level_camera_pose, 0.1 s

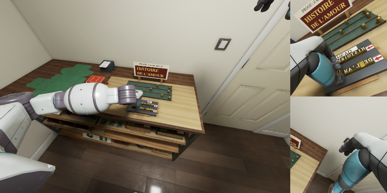R 395 43 406, 0 100 0, 20 0 98, 119, tips 21 -14 152, 30 130 154, 6 130 155. L -45 560 432, 1 100 0, -13 0 -99, 3, tips 22 -42 152, 24 -74 154, 9 -56 79. Base. Head 12 47. Camera 626, 0 74 68, 100 0 0
R599511351500600500520500598119t500500500i500500500m500500500 L489640358501600500487500401003t500500500i500500500m500500500 B500500500 E500500

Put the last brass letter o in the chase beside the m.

L489642358501600500487500401000t501491497i501510497
